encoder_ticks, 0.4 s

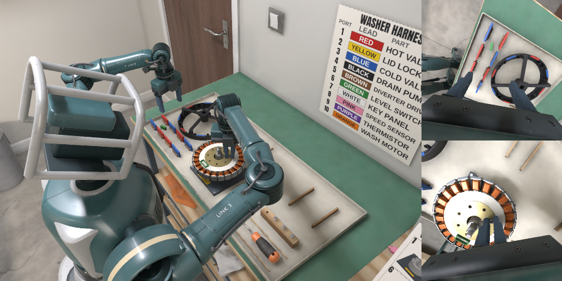R joints 96 -3 -89 72 -84 92 -154, 454 91 98, -1 1 -100, 75 -66 -1, 9. L joints 133 75 -122 103 -77 98 130, 404 409 154, -1 -1 -100, 97 25 -1, 80. Torso joints 336. Base. Camera 19 -561 878, 36 65 -67, 83 -55 -7
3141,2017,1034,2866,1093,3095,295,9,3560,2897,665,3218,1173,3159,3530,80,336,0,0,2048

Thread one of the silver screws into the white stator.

3155,2020,1010,2871,1110,3075,906,0,3557,2898,664,3220,1171,3155,3531,80,338,0,0,2048
